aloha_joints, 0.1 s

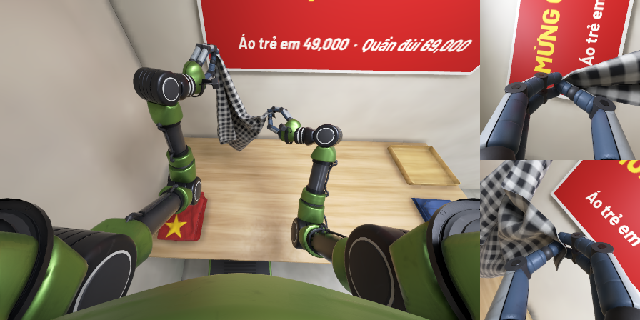R joints 10 10 126 57 -98 4, 611 -125 1276, 84 55 3, 32 -54 78, 0, tips 0 -4 141, 12 4 144, -12 5 143. L joints -6 34 132 19 -105 -5, 650 82 1478, 88 -43 20, 18 -9 -98, 0, tips 0 4 141, 12 -6 143, -12 -6 143. Torso joints 727. Base. Head 0 57. Camera 104 0 1719, 54 0 -84, 0 -100 0
[-0.098, 0.590, 2.311, 0.328, -1.834, -0.084, 0.00, 0.000, 0.004, 0.141, 0.012, -0.006, 0.143, -0.012, -0.006, 0.143, 0.173, 0.178, 2.193, 0.988, -1.707, 0.066, 0.00, 0.000, -0.004, 0.141, 0.012, 0.004, 0.144, -0.012, 0.005, 0.143, 0.727, 0.000, 0.000, 0.000, 0.000, 1.001]

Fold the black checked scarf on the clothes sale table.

[-0.043, 0.542, 2.313, 0.365, -1.806, -0.116, 0.00, 0.000, -0.016, 0.129, 0.012, 0.011, 0.135, -0.012, 0.010, 0.135, 0.176, 0.212, 2.239, 0.862, -1.708, -0.003, 0.00, 0.000, 0.016, 0.128, 0.012, -0.012, 0.135, -0.012, -0.011, 0.135, 0.727, 0.000, 0.000, 0.000, 0.000, 1.001]
